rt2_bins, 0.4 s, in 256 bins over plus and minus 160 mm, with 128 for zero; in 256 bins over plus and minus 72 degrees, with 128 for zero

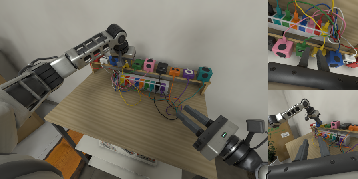R 383 -11 209, 48 88 0, 88 -48 0, 29. L 625 316 178, 50 8 -86, -16 99 0, 22. Base. Head 25 42. Camera 116 35 505, 67 31 -67, 42 -91 0

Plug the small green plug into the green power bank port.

0 128 128 128 128 128 128 188 126 194 120 128 128 129 205 128 128 128 128 128
